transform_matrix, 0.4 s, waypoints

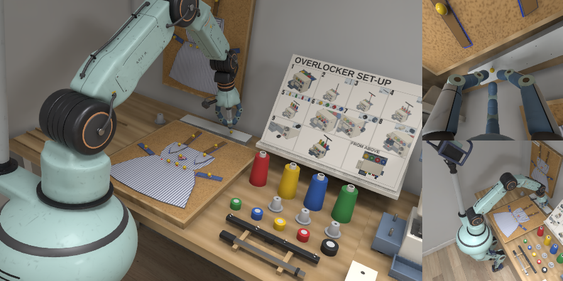R 613 -61 50, 21 -12 -97, 85 52 12, 17, tips 0 -17 146, 14 9 147, -14 9 146. Base. Camera -525 -574 668, 78 40 -49, 50 -86 9
matrix: -0.490 0.847 0.207 0.613 0.847 0.519 -0.116 -0.061 -0.206 0.118 -0.971 0.050; gripper: 0.017; thumb: 0.000 -0.017 0.146; index: 0.014 0.009 0.147; middle: -0.014 0.009 0.146
base: 0.000 0.000 0.000

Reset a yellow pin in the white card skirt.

matrix: -0.082 0.996 0.037 0.618 0.996 0.082 -0.020 -0.065 -0.023 0.035 -0.999 0.045; gripper: 0.018; index: 0.015 0.009 0.147; middle: -0.014 0.008 0.146
